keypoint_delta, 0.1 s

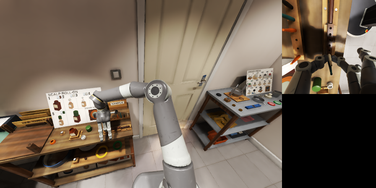R -268 661 434, 2 99 -10, 21 -10 -97, 5, tips 0 -13 175, 30 96 176, 0 15 177, -30 99 176. Base. Camera 721, 0 61 79, 100 0 0

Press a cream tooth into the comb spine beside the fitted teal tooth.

R501510500501500496499501505t500514494i500498500m500478490r500508495 B500500500
